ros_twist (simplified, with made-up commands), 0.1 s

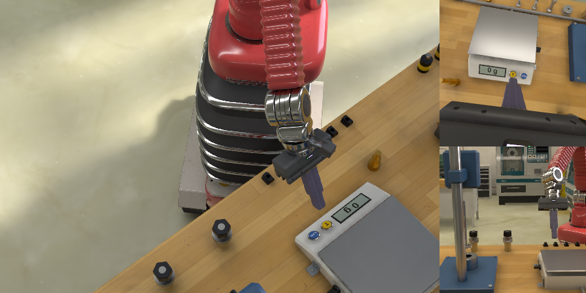R 618 201 942, 32 32 -89, 71 -71 0, 0. Camera 1229 110 2255, -48 -10 -87, -13 99 -4

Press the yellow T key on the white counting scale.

twist: {linear: {x: 0.057, y: 0.048, z: -0.113}, angular: {x: 0.00, y: 0.00, z: 0.00}}
gripper: {position: 0.000}
